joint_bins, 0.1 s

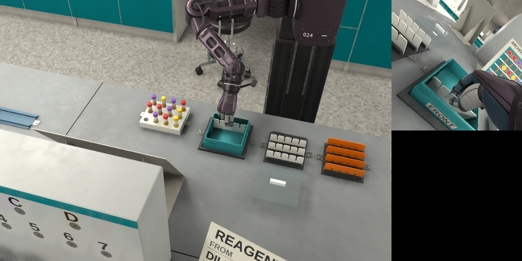R joints 97 77 -123 122 31 -50 80, 453 -307 43, 7 -2 -100, 99 -13 7, 0, tips 13 34 104, 20 45 105, 5 44 105, -8 35 47, -18 35 43. Torso joints 667. Base. Camera 1581 -300 1158, -69 -8 -72, -11 99 -1

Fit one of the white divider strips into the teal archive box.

128 128 128 128 128 128 128 9 128 126 128 128 130 128 128 130 128 128 128 128 128 128 128 128 128 128 128
